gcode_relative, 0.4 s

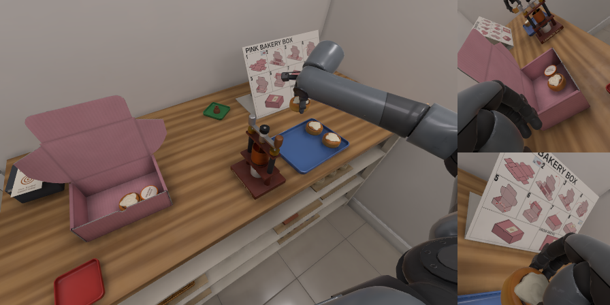R 653 -438 1046, -2 -10 -99, 92 -40 2, 55, tips 17 11 124, 27 83 125, 6 82 124, -13 40 65. L 497 439 1077, 0 1 -100, -36 93 1, 32, tips 16 -22 123, 26 -71 124, 6 -70 125, -15 -71 121. Base. Head -17 47. Camera 126 -23 1466, 65 -19 -73, -29 -96 0

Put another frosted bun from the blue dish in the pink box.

T1 G91 G1 X-0.6 Y50.7 Z80.0 A0.8 B-1.1 C9.5 S53.3
T2 G91 G1 X0.0 Y0.0 Z0.0 A0.0 B0.0 C0.0 S31.3
